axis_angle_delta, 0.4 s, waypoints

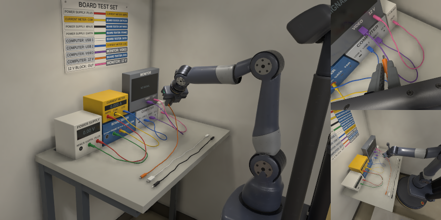R 569 -105 172, 54 -39 -74, -58 -81 1, 9. Base. Camera -85 1008 569, 49 -81 -32, -85 -53 6

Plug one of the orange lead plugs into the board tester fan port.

position: 5.2 3.8 -2.6; rotation: 0.00 -0.05 1.00 17.4; gripper: 0.0
base: 0.0 0.0 0.0
